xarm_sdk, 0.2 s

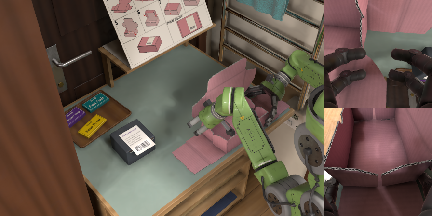R 519 -124 35, 4 87 -50, 100 -5 0, 126, tips 18 -80 139, 18 74 143, -18 75 143, -18 -71 146. L 554 109 102, 54 -2 -84, -5 100 -6, 34, tips 18 25 131, 18 -25 130, -18 -26 131, -18 25 130. Base. Camera -138 783 1140, 57 -42 -71, -62 -78 -4
right.set_servo_cartesian([519.1, -123.8, 34.9, -179.5, -60.2, 86.6])
right.set_gripper_position(850)
right.move_thumb(18.4, -80.1, 139.3)
right.move_index(18.4, 74.3, 143.3)
right.move_middle(-18.4, 74.8, 143.4)
right.move_ring(-18.4, -71.0, 146.2)
left.set_servo_cartesian([553.9, 108.7, 102.4, -175.8, 32.7, -174.9])
left.set_gripper_position(228)
left.move_thumb(18.1, 25.2, 130.9)
left.move_index(18.4, -24.6, 130.4)
left.move_middle(-18.4, -25.8, 130.5)
left.move_ring(-18.4, 24.5, 130.3)
base.move(0.0, 0.0, 0.0)

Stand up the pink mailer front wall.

right.set_servo_cartesian([517.6, -123.4, 31.3, -180.1, -59.9, 87.5])
right.set_gripper_position(832)
right.move_thumb(18.3, -80.9, 139.5)
right.move_index(18.4, 61.9, 147.5)
right.move_middle(-18.4, 56.2, 148.2)
right.move_ring(-18.4, -43.9, 151.3)
left.set_servo_cartesian([571.9, 132.0, 113.9, -171.6, 24.9, -163.3])
left.set_gripper_position(225)
left.move_thumb(18.2, 24.6, 130.4)
left.move_index(18.4, -24.1, 130.3)
left.move_middle(-18.4, -25.7, 130.5)
left.move_ring(-18.4, 24.2, 130.2)
base.move(0.1, 0.0, 0.0)
